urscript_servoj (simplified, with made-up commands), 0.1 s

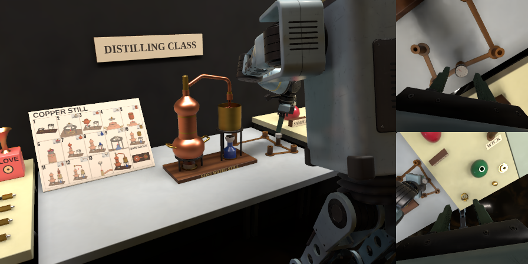R joints 105 38 -70 98 -87 110 -120, 483 -203 1127, 0 0 -100, 0 -100 0, 50. L joints 91 3 -102 60 74 -78 126, 544 35 830, 8 16 -98, 90 -43 0, 56. Torso joints 481. Base. Camera -722 577 1257, 94 -12 -31, -14 -99 -4
right: servoj([1.8403, 0.6706, -1.2200, 1.7027, -1.5264, 1.9163, -2.1013])
right: rq_move(139)
left: servoj([1.5916, 0.0449, -1.7718, 1.0387, 1.2978, -1.3634, 2.2061])
left: rq_move(125)
set_torso([0.481])
set_base([0.000, 0.000, 0.0000])

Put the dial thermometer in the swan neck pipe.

left: servoj([1.5701, 0.0340, -1.7750, 1.0092, 1.2865, -1.3467, 2.1949])
set_base([0.000, 0.000, 0.0001])
